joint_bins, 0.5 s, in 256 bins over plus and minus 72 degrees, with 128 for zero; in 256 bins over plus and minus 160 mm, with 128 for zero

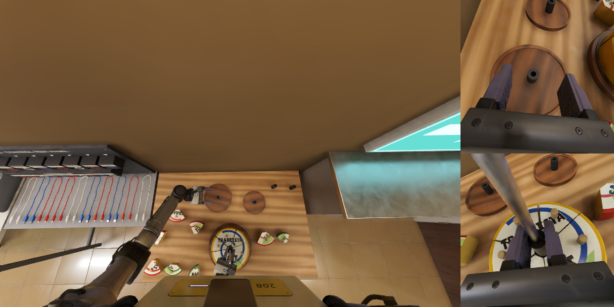R joints -24 0 -73 60 -86 -88 -52, 38 1 985, 84 -30 -45, -34 -94 0, 22. L joints -1 19 -28 66 91 -60 68, 309 120 967, -1 -86 -50, -100 1 0, 64. Torso joints 755. Base. Head 0 69. Camera 216 0 1879, 36 0 -93, 0 -100 0

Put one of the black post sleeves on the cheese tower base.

128 128 128 127 128 128 128 0 132 122 128 115 129 128 119 114 128 128 128 128 128 128
